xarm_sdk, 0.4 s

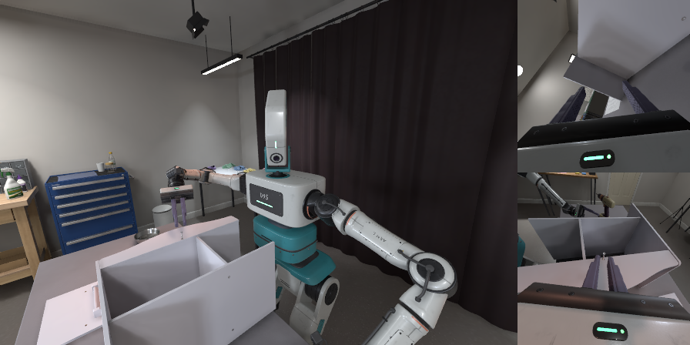R 437 -162 344, 25 78 -58, 95 -30 0, 18. L 503 302 141, 74 -67 0, -37 -40 -84, 90. Base. Camera 681 633 703, -61 -76 -22, -77 63 -3
right.set_servo_cartesian([437.5, -162.2, 343.7, 179.9, -54.8, 72.4])
right.set_gripper_position(121)
left.set_servo_cartesian([502.7, 302.3, 140.9, -90.1, -33.0, -132.4])
left.set_gripper_position(594)
base.move(0.0, 0.0, 0.0)

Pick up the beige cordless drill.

right.set_servo_cartesian([437.5, -162.1, 343.7, 179.9, -54.8, 72.4])
left.set_servo_cartesian([514.7, 349.4, 133.0, -89.4, -55.9, -111.1])
